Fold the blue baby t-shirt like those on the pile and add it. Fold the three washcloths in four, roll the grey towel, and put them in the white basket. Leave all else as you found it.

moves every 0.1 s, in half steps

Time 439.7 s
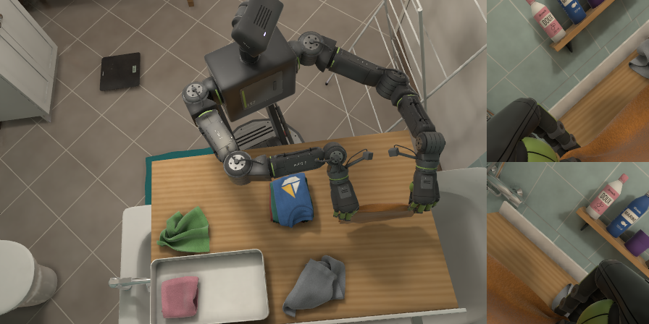C567 R547810324506596474523474406001t514535625i522552626m501550626r487546622l472549609e461774354 L599808329498596473509527596002t515464625i521448626m505448627r487453621l472451609e593793435

hold
hold
hold
hold
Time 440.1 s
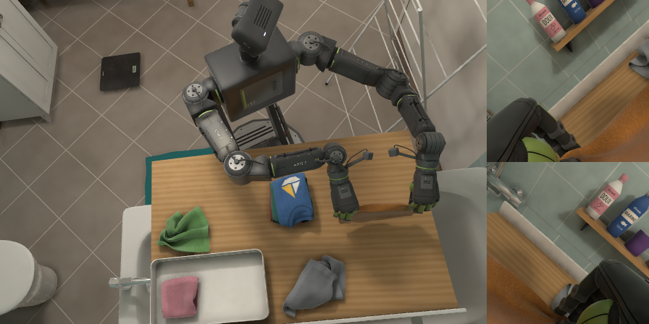C567 R547810324506596474523474406001t514535625i522552626m501550626r487546622l472549609e461774354 L599808329498596473509527596002t515464625i521448626m505448627r487453621l472451609e593793435

hold
hold
hold
hold
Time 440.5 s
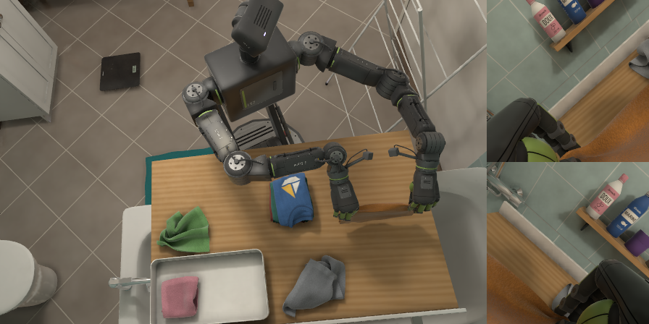C567 R547810324506596474523474406001t514535625i522552626m501550626r487546622l472549609e461774354 L599808329498596473509527596002t515464625i521448626m505448627r487453621l472451609e593793435

hold
hold
hold
hold
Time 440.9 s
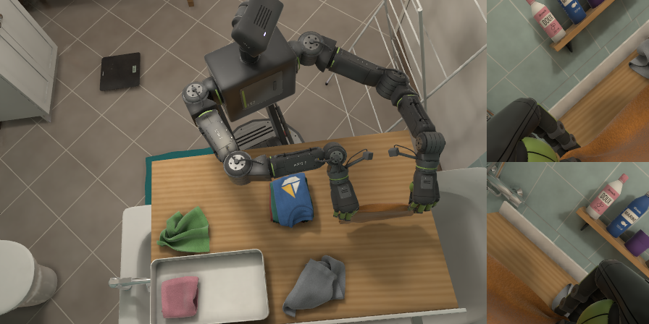C567 R547810324506596474523474406001t514535625i522552626m501550626r487546622l472549609e461774354 L599808329498596473509527596002t515464625i521448626m505448627r487453621l472451609e593793435

hold
R497502501 L497500501
R496518498498500499500 L498516499498500499500
R495536497496498498500 L499536497497500501500e500514504
R494542499496496498500 L501540498496500500500
